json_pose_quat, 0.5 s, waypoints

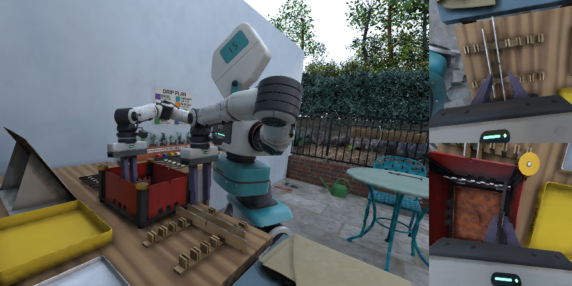R 500 26 93, -8 12 -99, 86 51 0, 16. L 288 205 108, -5 9 -99, 88 48 0, 45. Base. Camera 500 822 387, -37 -92 -14, -93 36 7
{"right": {"position": [0.500, 0.026, 0.093], "rotation": [0.062, -0.496, -0.865, -0.033], "gripper": 0.016}, "left": {"position": [0.288, 0.205, 0.108], "rotation": [0.043, -0.510, -0.859, -0.026], "gripper": 0.045}, "base": [0.000, 0.000, 0.000]}

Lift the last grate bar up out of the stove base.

{"right": {"position": [0.499, 0.026, 0.069], "rotation": [0.059, -0.496, -0.865, -0.037], "gripper": 0.000}}
